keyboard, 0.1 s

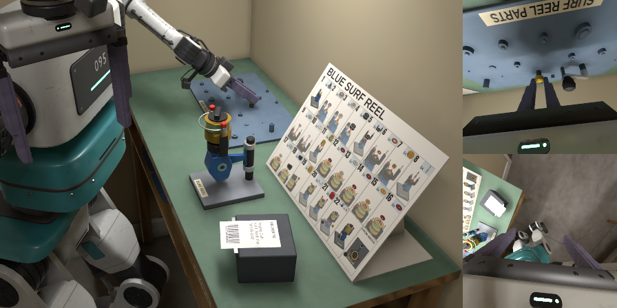R -199 353 560, 0 100 0, -78 0 -63, 128. L 72 713 1351, 72 66 23, -31 0 95, 20. Base. Camera 757, 1 56 83, 100 -1 0

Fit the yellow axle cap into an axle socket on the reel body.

L> r9 x20
